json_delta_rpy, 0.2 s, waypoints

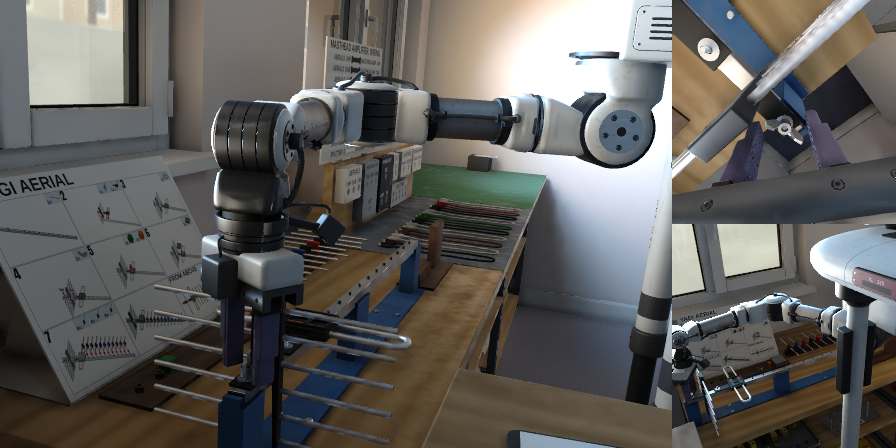R 561 507 131, 0 0 -100, -87 49 0, 44. Base. Camera 282 1065 410, 32 -92 -21, -94 -34 6

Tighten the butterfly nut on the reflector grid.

{"arm": {"position": {"x": -0.1, "y": 0.1, "z": -0.1}, "rotation": {"roll": 0.0, "pitch": 0.0, "yaw": 18.5}, "grip": 0.03}}
